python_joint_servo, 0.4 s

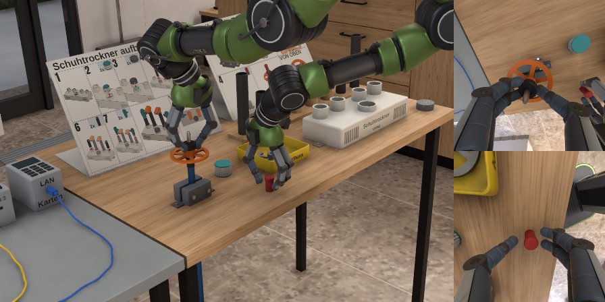R joints -19 -14 89 -30 -52 -124, 387 -153 28, -7 2 -100, -92 38 7, 35, tips 0 -27 145, 12 26 146, -12 25 147. L joints -29 34 47 31 -94 66, 545 -86 136, 8 6 -99, -78 -62 -10, 18, tips 0 18 144, 12 -17 146, -12 -17 146. Torso joints 808. Base. Camera 90 1125 685, 27 -87 -41, -96 -27 -5
right.servo_j([-0.340, -0.237, 1.559, -0.528, -0.899, -2.173])
right.gripper.move(0.035)
right.move_thumb(0.000, -0.027, 0.145)
right.move_index(0.012, 0.026, 0.146)
right.move_middle(-0.012, 0.025, 0.147)
left.servo_j([-0.503, 0.585, 0.821, 0.548, -1.641, 1.150])
left.gripper.move(0.018)
left.move_thumb(0.000, 0.018, 0.144)
left.move_index(0.012, -0.017, 0.146)
left.move_middle(-0.012, -0.017, 0.146)
torso.move(0.808)
base.move(0.000, 0.000, 0.000)

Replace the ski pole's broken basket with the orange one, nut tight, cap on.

right.servo_j([-0.338, -0.235, 1.557, -0.526, -0.899, -2.175])
left.servo_j([-0.566, 0.805, 0.416, 0.089, -1.821, 0.147])
left.gripper.move(0.003)
left.move_thumb(0.000, -0.016, 0.124)
left.move_index(0.012, 0.011, 0.131)
left.move_middle(-0.012, 0.010, 0.133)
